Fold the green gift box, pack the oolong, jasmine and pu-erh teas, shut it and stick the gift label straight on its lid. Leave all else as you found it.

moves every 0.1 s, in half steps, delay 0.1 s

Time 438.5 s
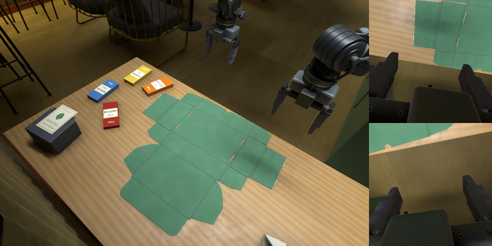C550 R536624434500600500422500563094e530528502 L576612346500600500422500563094e660573375

hold
R500494500 L500494500
R500480500e500482500 L500480500e500482500
R500466500e500464500 L500466500e500464500
R500460500e500458500 L498458500e500456500
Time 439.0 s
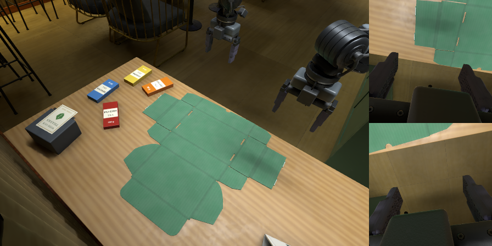C550 R536619434500600500422500563094e530524502 L576607345500600500422500563094e660569375

R500464500e500462500 L500464500e500460500
R500476500e500474500 L500476500e500472500
hold
hold
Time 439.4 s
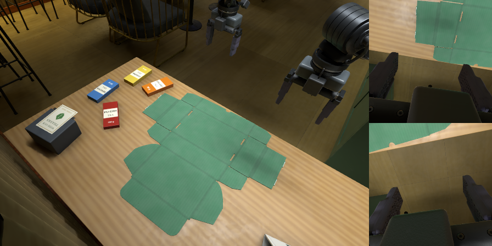C550 R536614434500600500422500563094e530518502 L575602345500600500422500563094e660563375

hold
R500498500
hold
R504508488500500500460 L515512494500500500460
R512530459500500500460 L553542481500500500460
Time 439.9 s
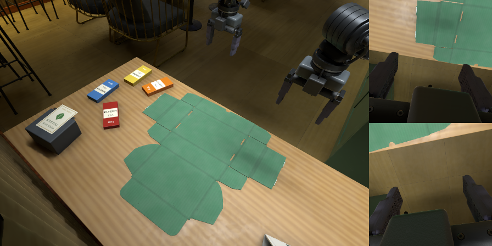C550 R536614434500600500422500563094e530519501 L576602345500600500422500563094e661564375

R521550434500500500460 L587566468500500500460
R527558425 L598574461
R522556426500500500460 L594574463
R522554426500500500460 L592574464
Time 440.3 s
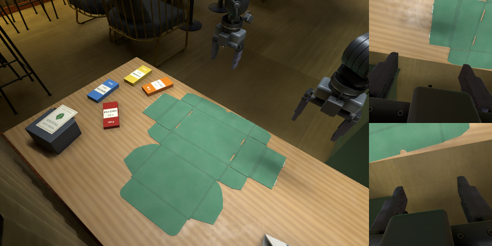C550 R541625420500600500422500563064e534536487 L594616338500600500422500563094e677569379

R524556427500500502460 L594574463
R522556426500500502460 L594574463498500500460
R522554428500500500472 L594574465500500500460
R520554428 L594574465500500500460
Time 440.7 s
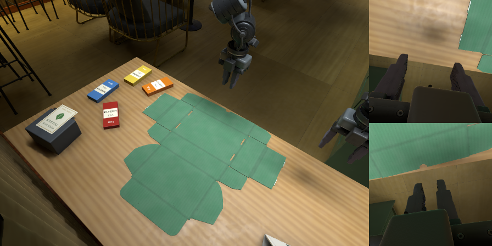C550 R546638403500600500422500563006e539547471 L615633330500600500422500563053e690571383

R519560436 L585578467500500500460
R514570458 L566588475498500500469
R507564477 L541580483
R501536492 L517544494
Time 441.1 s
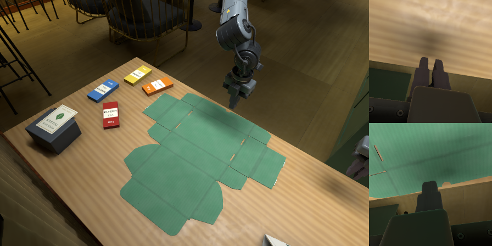C550 R550652391500600501422500563000e546553460 L632652324500600500423500563000e695571383

L502510498500500500500
hold
hold
hold
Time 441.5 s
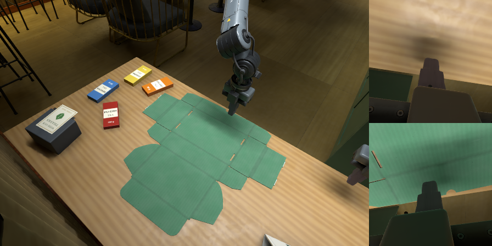C550 R550655391500600500422500563000e546553459 L633655323500600500423500563000e695571382

hold
B502497500
B508489502
B514480503
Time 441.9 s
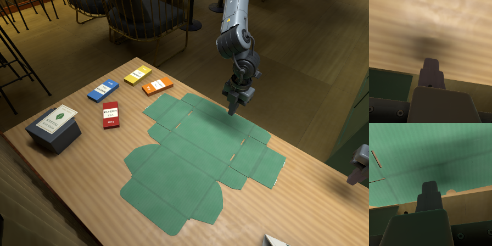C550 R548655391500600500422500563000e544553459 L632655324500600500422500563000e693571383

B520472504
B525465505
B530458506
B534453507
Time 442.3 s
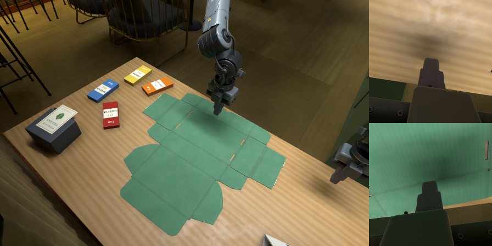C550 R530655390500600500421500562000e525553459 L615655324500600500421500562000e675571384

B536450508
B537448508
B538447508
B538448507
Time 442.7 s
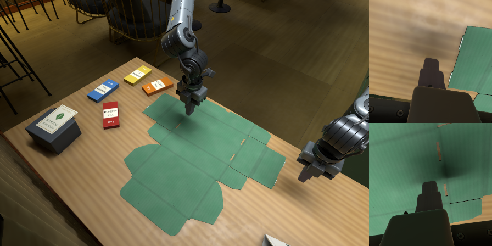C550 R502655389500600500420500560000e496553457 L588655325500600500420500560000e648571386

B536450507
B533454507
B529459506
B524466505
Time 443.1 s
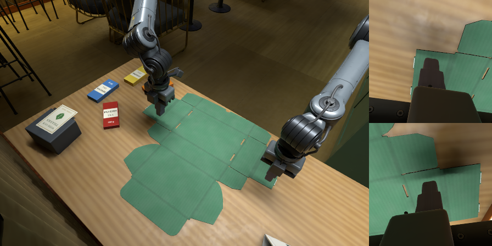C550 R477654387500600500419500558000e469553455 L564655325500600500419500558000e623571388

B519473504
B513481503
B507490502
hold
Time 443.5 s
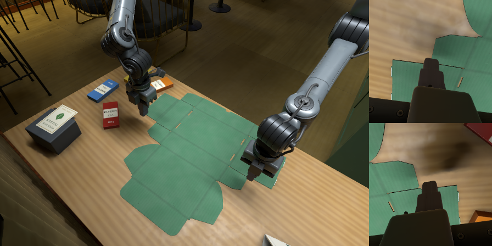C550 R466654386500600500418500557000e458553454 L554655325500600500418500557000e613571388

hold
hold
hold
hold
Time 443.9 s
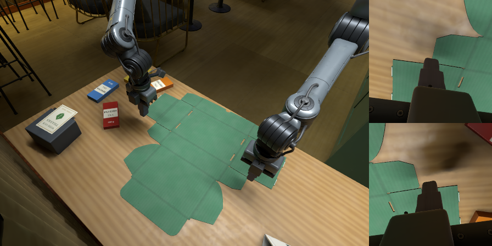C550 R467655386500600500418500557000e459553454 L555655325500600500418500557000e613571388

hold
R511550496 L509548494
R518592494 L517590489
R518572494 L518570492
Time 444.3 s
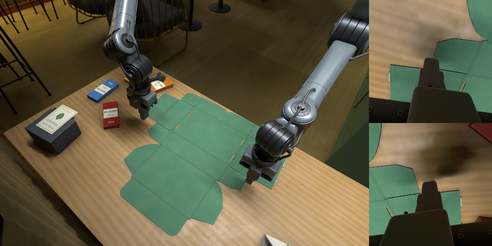C550 R469665385500600501418500557000e463556450 L557665324500600500418500557000e612571384

R505532497 L505530497500500500500
R496514501 L496514501
R500512502 L498512502
L502508500
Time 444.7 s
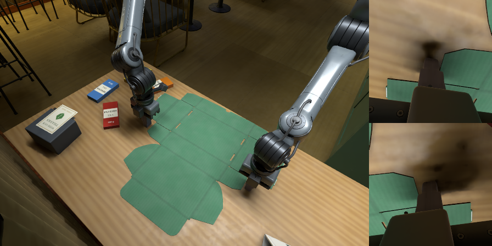C550 R469669385500600500418500557000e465557448 L557669323500600500418500557000e610570382

hold
hold
R516506491 L490506510
R528502482 L477502520
R531502480498500498500 L475502519
